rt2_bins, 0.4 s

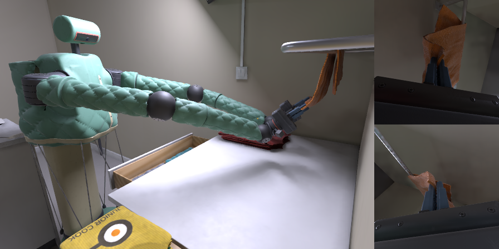R 1165 61 1078, 77 -7 64, 64 -6 -77, 4. L 1212 244 1079, 76 -7 64, -64 6 77, 3. Base. Camera 967 -913 1285, -31 91 -29, 95 31 -4

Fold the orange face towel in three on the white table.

0 128 129 128 128 128 128 243 128 129 128 128 128 128 255 128 128 128
